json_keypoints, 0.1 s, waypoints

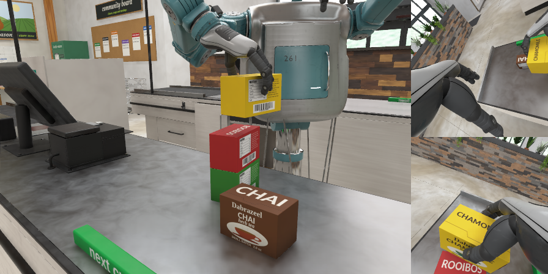R 578 -270 263, -26 32 -91, 77 64 0, 63, tips 14 10 124, 21 88 125, 4 88 125. L 470 -55 440, 0 0 -100, -100 0 0, 96, tips 15 12 123, 21 -106 124, 4 -106 125. Camera 1228 -390 317, -97 3 -25, 4 100 -3
{"right": {"points": [608.7, -307.9, 372.1, 545.6, -296.4, 262.4, 609.9, -243.2, 262.7], "thumb": [14.2, 9.6, 124.4], "index": [21.1, 87.8, 125.4], "middle": [4.0, 88.4, 125.4]}, "left": {"points": [469.5, -55.5, 559.6, 411.5, -55.5, 439.6, 527.5, -55.5, 439.6], "thumb": [15.1, 11.9, 123.1], "index": [21.2, -105.6, 124.2], "middle": [4.1, -106.2, 125.3]}}

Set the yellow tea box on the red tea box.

{"right": {"points": [600.9, -318.9, 366.8, 540.9, -313.0, 257.4, 586.9, -260.9, 257.1], "thumb": [15.0, 28.4, 122.5], "index": [20.7, 75.5, 125.3], "middle": [4.2, 82.3, 124.1]}}
